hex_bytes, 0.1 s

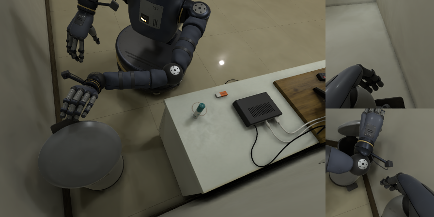R -231 515 542, 0 100 0, -42 0 -91, 96, tips 15 -12 123, 21 106 124, 4 106 125, -13 107 122, -28 104 102. L -214 469 218, -19 9 -98, -23 96 13, 37, tips 15 -21 124, 21 -73 125, 4 -73 125, -12 -74 122, -28 -76 109. Camera 1050, 11 86 49, 99 -13 0

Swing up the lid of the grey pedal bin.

80080080080080080000080080080080080080080080080080080080080080080077E7408A57D17BA7BBA08800800800800800800800800800800800800800800800
